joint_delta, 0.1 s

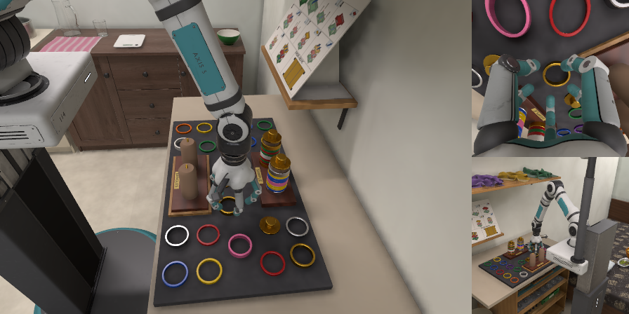R joints 13 46 110 -1 24 -111, 531 -109 887, 0 -1 -100, -15 99 -1, 66, tips 0 -41 147, 38 -12 147, 24 33 147, -24 33 146, -38 -12 147. Torso joints 807. Base. Camera 473 -573 1464, 10 73 -67, 99 -11 3

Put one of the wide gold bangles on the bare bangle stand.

R497499504499497484501t500500500i500500500m500499500r499500500l500500500 B500500500
